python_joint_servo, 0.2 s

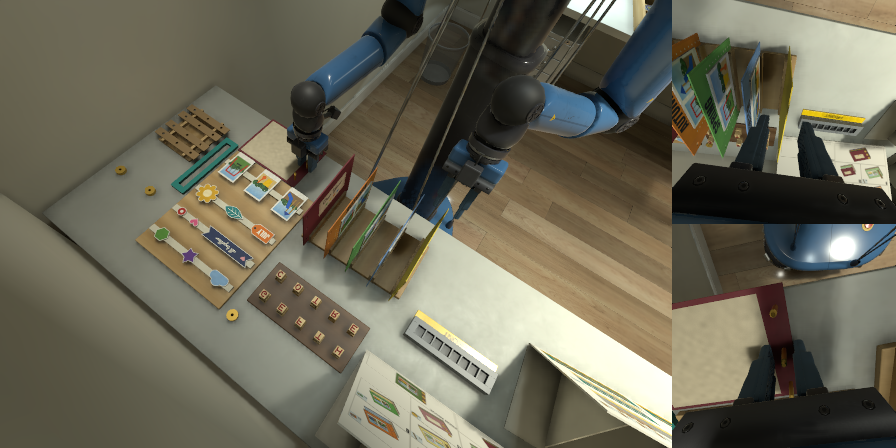R joints -1 -12 100 0 -87 -7, 355 -209 22, 0 0 -100, -14 99 0, 25. L joints -25 -26 141 -13 -98 28, 319 158 210, 34 8 -94, -13 99 4, 36. Torso joints 796. Base. Camera 759 201 788, -38 -26 -89, -69 72 8
right.servo_j([-0.025, -0.215, 1.739, -0.002, -1.520, -0.114])
right.gripper.move(0.025)
left.servo_j([-0.439, -0.449, 2.460, -0.227, -1.719, 0.493])
left.gripper.move(0.036)
torso.move(0.796)
base.move(0.000, 0.000, 0.000)

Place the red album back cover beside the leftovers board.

right.gripper.move(0.031)
